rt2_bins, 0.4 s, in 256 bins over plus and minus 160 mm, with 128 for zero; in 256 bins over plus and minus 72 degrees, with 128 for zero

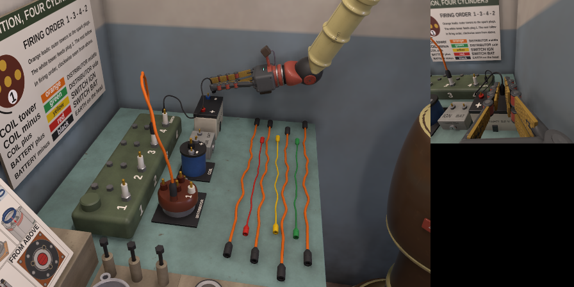R 277 -686 948, 67 -70 -22, -72 -69 1, 12. Base. Camera 969 184 1471, -51 -65 -55, -78 62 0

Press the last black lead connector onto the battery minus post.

0 125 113 127 117 118 121 240 128 128 128
